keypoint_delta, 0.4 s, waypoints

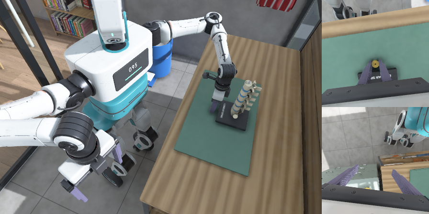R -160 609 209, 0 100 0, 60 0 80, 128. L 293 867 665, -1 100 0, 37 0 93, 25. Base. Camera 889, 2 79 61, 100 -2 0

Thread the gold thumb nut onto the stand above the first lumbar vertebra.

L502439500490501491509501507 B500500500
